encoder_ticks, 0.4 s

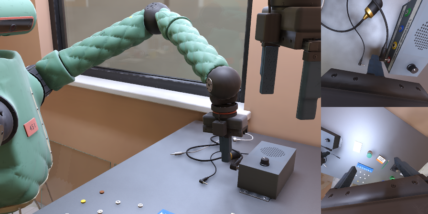R joints -14 127 25 92 125 -95 16, 682 -565 1239, 0 0 -100, 0 -100 0, 110. L joints 118 7 -112 94 114 -67 129, 719 -203 963, 8 -6 -100, 76 -64 10, 0. Torso joints 524. Camera 471 -983 1361, 8 95 -30, 100 -8 0
1885,3489,2333,3090,3475,971,2230,110,3395,2128,769,3121,3345,1288,3512,0,524

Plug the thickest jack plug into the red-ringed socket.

1884,3490,2333,3090,3475,971,2230,110,3386,2114,761,3108,3343,1297,3511,0,524
